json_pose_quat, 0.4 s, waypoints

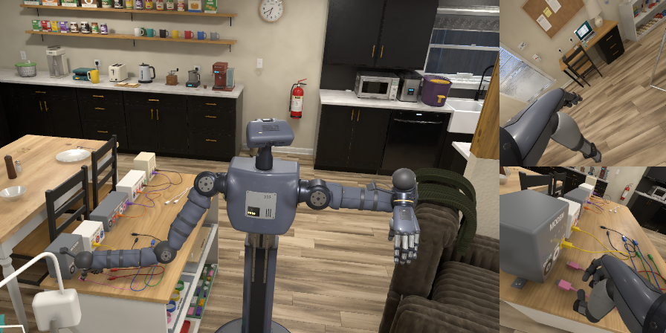R 219 -734 40, -4 -35 -94, -99 12 0, 8, tips 18 30 107, 18 63 108, 6 43 74, -10 40 66, -21 39 59. L 410 451 473, 0 0 -100, -100 0 0, 96, tips 15 12 123, 21 -106 124, 4 -106 125, -13 -107 122, -28 -104 102. Base. Camera 1456 89 1198, -90 -9 -42, -12 99 4
{"right": {"position": [0.219, -0.734, 0.040], "rotation": [0.134, 0.653, -0.735, 0.120], "gripper": 0.008, "thumb": [0.018, 0.030, 0.107], "index": [0.018, 0.063, 0.108], "middle": [0.006, 0.043, 0.074], "ring": [-0.010, 0.040, 0.066], "little": [-0.021, 0.039, 0.059]}, "left": {"position": [0.410, 0.451, 0.473], "rotation": [0.000, -0.707, 0.707, 0.000], "gripper": 0.096, "thumb": [0.015, 0.012, 0.123], "index": [0.021, -0.106, 0.124], "middle": [0.004, -0.106, 0.125], "ring": [-0.013, -0.107, 0.122], "little": [-0.028, -0.104, 0.102]}, "base": [0.000, 0.000, 0.000]}

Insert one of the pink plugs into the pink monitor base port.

{"right": {"position": [0.216, -0.750, -0.005], "rotation": [0.139, 0.650, -0.737, 0.122], "index": [0.017, 0.063, 0.108], "middle": [0.006, 0.044, 0.075], "ring": [-0.010, 0.040, 0.065]}, "left": {"position": [0.410, 0.452, 0.472]}}
